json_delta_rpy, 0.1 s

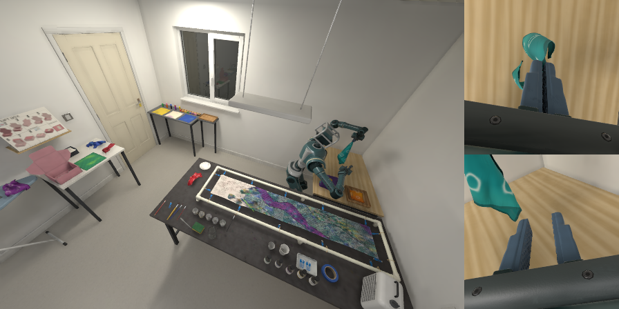R 434 25 1036, 48 86 -20, 87 -49 0, 24. L 437 305 1232, 8 41 -91, 98 -18 0, 2. Base. Camera -397 -1627 2221, -24 71 -66, 93 37 6

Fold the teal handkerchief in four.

{"left": {"grip": 0.03}}
